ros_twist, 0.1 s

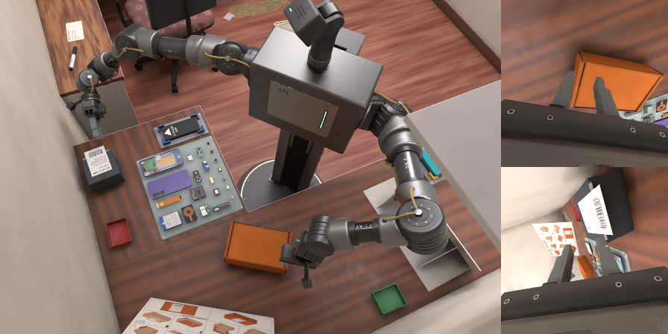R 390 -675 129, 71 59 -40, -33 -23 -92, 36. L 510 165 144, 4 -14 -99, 27 -95 15, 30. Base. Camera 835 136 1352, -42 -18 -89, -44 90 3

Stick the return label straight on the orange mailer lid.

right_twist: {linear: {x: -0.007, y: -0.026, z: -0.006}, angular: {x: 0.04, y: -0.06, z: 0.04}}
right_gripper: {position: 0.036}
left_twist: {linear: {x: 0.000, y: 0.000, z: 0.000}, angular: {x: 0.00, y: 0.00, z: 0.00}}
left_gripper: {position: 0.030}
cmd_vel: {linear: {x: 0.000, y: 0.000}, angular: {z: 0.00}}
